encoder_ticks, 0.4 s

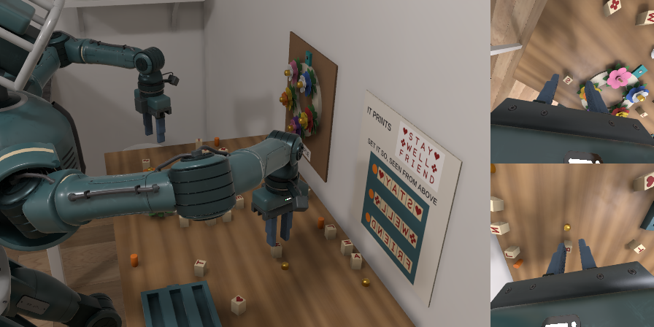R joints 115 44 -122 92 -72 75 -59, 500 -254 73, 0 1 -100, -99 -16 0, 25. L joints 104 63 -98 117 98 -92 68, 399 268 102, 0 0 -100, 26 -97 0, 50. Torso joints 267. Base. Camera 28 -1060 753, 39 79 -48, 90 -43 1
3354,2548,656,3096,1229,2905,1382,25,3236,2766,936,3376,3164,1004,2823,50,267,0,0,2048

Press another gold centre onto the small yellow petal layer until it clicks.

3325,2551,644,3062,1214,2887,1401,25,3236,2766,936,3376,3164,1004,2824,50,267,0,0,2048
